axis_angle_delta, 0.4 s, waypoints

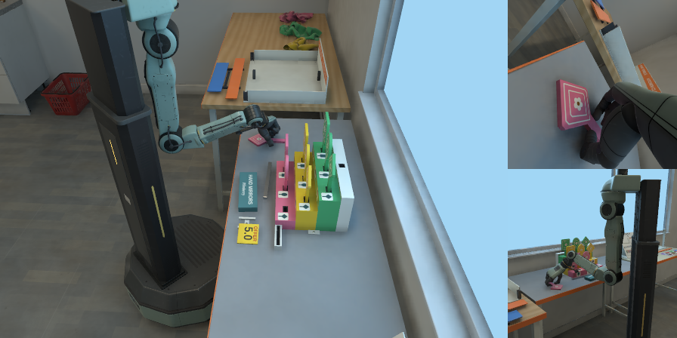R 488 -137 1, 32 -28 -90, 72 70 4, 12, tips 22 34 128, 23 76 130, 8 53 89, -13 48 79. Base. Camera -528 -1167 994, 51 59 -63, 75 -66 -1

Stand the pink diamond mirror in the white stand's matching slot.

position: -0.1 0.0 -0.2; rotation: -0.19 0.98 -0.04 0.2; gripper: 0.0; thumb: 0.1 0.8 -0.3; index: 0.1 -0.9 -0.3; middle: 0.0 -0.1 -0.4; ring: 0.0 0.0 -0.3
